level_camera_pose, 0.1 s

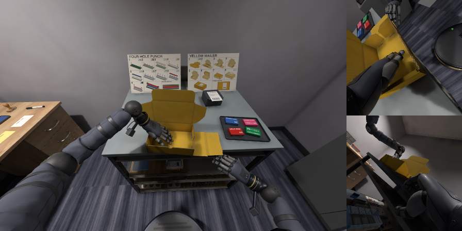R 229 600 252, -59 54 60, -53 -82 22, 56, tips 15 11 124, 21 82 126, 4 82 125, -12 82 121, -27 84 109. L -114 535 359, -23 97 3, -97 -23 6, 29, tips 56 -104 74, 27 -143 97, 5 -153 102, -17 -145 97, -40 -123 85. Base. Head -2 44. Camera 1410, 0 69 72, 100 0 0
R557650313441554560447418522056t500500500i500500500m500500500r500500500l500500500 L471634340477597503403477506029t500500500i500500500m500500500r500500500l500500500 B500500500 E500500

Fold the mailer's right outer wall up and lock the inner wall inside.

R556641315440553560444419516055 L470636340471596502405471506014t499500500m501519516l500499499
